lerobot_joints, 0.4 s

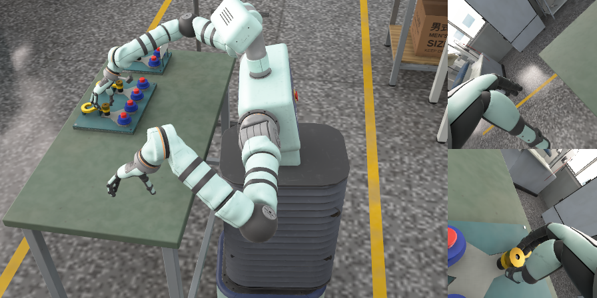R joints 84 63 -79 79 101 -47 19, 654 -239 863, 0 -1 -100, 87 49 0, 33, tips 13 16 105, 17 62 105, 3 62 105. L joints -10 89 57 119 125 -107 61, 392 428 1088, 0 0 -100, -100 0 0, 81, tips 13 10 103, 18 -89 104, 3 -89 105. Torso joints 185. Base. Camera 100 1316 2022, 5 -75 -66, -100 -4 -2
{"right_j1.pos": 84.3, "right_j2.pos": 63.2, "right_j3.pos": -78.8, "right_j4.pos": 79.2, "right_j5.pos": 100.7, "right_j6.pos": -47.3, "right_j7.pos": 18.8, "right_grip.pos": 41, "right_thumb_x.pos": 12.5, "right_thumb_y.pos": 16.3, "right_thumb_z.pos": 104.7, "right_index_x.pos": 17.3, "right_index_y.pos": 61.8, "right_index_z.pos": 105.4, "right_middle_x.pos": 3.4, "right_middle_y.pos": 62.3, "right_middle_z.pos": 105.4, "left_j1.pos": -9.7, "left_j2.pos": 89.0, "left_j3.pos": 56.6, "left_j4.pos": 119.4, "left_j5.pos": 125.0, "left_j6.pos": -106.9, "left_j7.pos": 60.7, "left_grip.pos": 100, "left_thumb_x.pos": 12.7, "left_thumb_y.pos": 10.3, "left_thumb_z.pos": 103.3, "left_index_x.pos": 17.8, "left_index_y.pos": -89.0, "left_index_z.pos": 104.3, "left_middle_x.pos": 3.5, "left_middle_y.pos": -89.5, "left_middle_z.pos": 105.3, "t1.pos": 185.5, "forward.pos": 0.0, "left.pos": 0.0, "turn_left.pos": 0.0}

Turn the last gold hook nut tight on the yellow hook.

{"right_j1.pos": 78.6, "right_j2.pos": 55.8, "right_j3.pos": -64.6, "right_j4.pos": 61.1, "right_j5.pos": 131.3, "right_j6.pos": -67.5, "right_j7.pos": -31.3, "right_grip.pos": 28, "right_thumb_x.pos": 12.5, "right_thumb_y.pos": 22.1, "right_thumb_z.pos": 104.7, "right_index_x.pos": 17.3, "right_index_y.pos": 56.5, "right_index_z.pos": 105.4, "right_middle_x.pos": 3.4, "right_middle_y.pos": 56.9, "right_middle_z.pos": 105.4, "left_j1.pos": -9.8, "left_j2.pos": 88.9, "left_j3.pos": 56.7, "left_j4.pos": 119.4, "left_j5.pos": 125.1, "left_j6.pos": -107.0, "left_j7.pos": 60.7, "left_grip.pos": 100, "left_thumb_x.pos": 12.7, "left_thumb_y.pos": 10.3, "left_thumb_z.pos": 103.3, "left_index_x.pos": 17.8, "left_index_y.pos": -89.0, "left_index_z.pos": 104.3, "left_middle_x.pos": 3.5, "left_middle_y.pos": -89.5, "left_middle_z.pos": 105.3, "t1.pos": 185.5, "forward.pos": 0.0, "left.pos": 0.0, "turn_left.pos": 0.0}
